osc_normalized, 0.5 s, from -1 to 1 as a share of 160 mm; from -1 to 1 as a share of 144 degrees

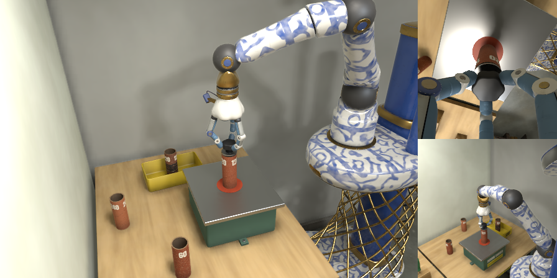R 523 0 1025, 0 0 -100, -98 19 0, 34, tips 0 -23 146, 21 13 146, -24 12 146. Base. Camera 878 803 1551, -30 -81 -50, -93 37 -4

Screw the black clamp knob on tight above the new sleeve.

[0.001, -0.001, 0.001, 0.000, 0.000, -0.002, 0.44, 0.000, -0.217, 0.111, 0.249, 0.119, 0.172, -0.252, 0.141, 0.179, 0.000, 0.000, 0.000]
